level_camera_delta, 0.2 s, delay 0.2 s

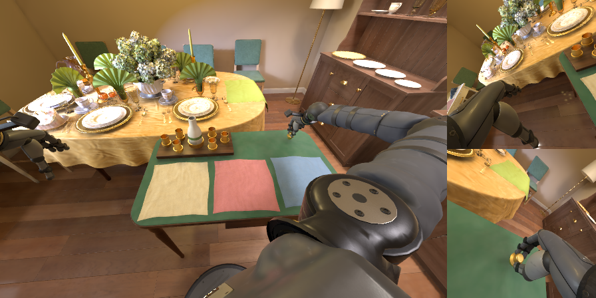R 364 503 621, 0 100 1, 12 -1 99, 12, tips 15 32 124, 25 61 126, 6 59 125, -10 41 57, -21 41 52. L -489 333 286, 0 100 0, 39 0 -92, 96, tips 15 12 123, 21 -106 124, 4 -106 125, -13 -107 122, -28 -104 102. Base. Head -38 45. Camera 1356, 0 71 71, 100 0 0

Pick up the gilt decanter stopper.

R489452499500499500488t503523491i497486495m500490496r500502499l500501499 L500500500 B500500500
